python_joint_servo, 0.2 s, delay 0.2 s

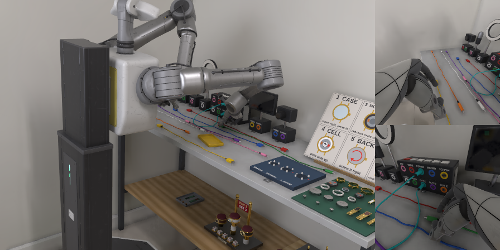R joints 89 41 -101 90 -126 20 -77, 651 44 23, -9 57 -81, 99 15 0, 10, tips 17 32 122, 18 70 123, 7 47 80, -11 43 72. L joints 128 11 -106 132 -79 88 56, 346 78 145, 58 0 -81, 0 -100 0, 17, tips 16 -27 122, 18 -74 123, 7 -47 80, -11 -44 71. Torso joints 635. Base. Camera -719 -1323 655, 61 73 -32, 78 -62 6
right.servo_j([1.551, 0.716, -1.759, 1.574, -2.203, 0.351, -1.352])
right.gripper.move(0.010)
right.move_thumb(0.017, 0.032, 0.122)
right.move_index(0.018, 0.070, 0.123)
right.move_middle(0.007, 0.047, 0.080)
right.move_ring(-0.011, 0.043, 0.072)
left.servo_j([2.240, 0.196, -1.843, 2.302, -1.374, 1.540, 0.972])
left.gripper.move(0.017)
left.move_thumb(0.016, -0.027, 0.122)
left.move_index(0.018, -0.074, 0.123)
left.move_middle(0.007, -0.047, 0.080)
left.move_ring(-0.011, -0.044, 0.071)
torso.move(0.635)
base.move(0.000, 0.000, 0.000)

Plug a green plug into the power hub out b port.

right.servo_j([1.501, 0.679, -1.731, 1.541, -2.253, 0.362, -1.343])
right.move_thumb(0.016, 0.032, 0.123)
right.move_middle(0.006, 0.047, 0.080)
right.move_ring(-0.011, 0.044, 0.071)
left.gripper.move(0.016)
left.move_middle(0.007, -0.047, 0.079)
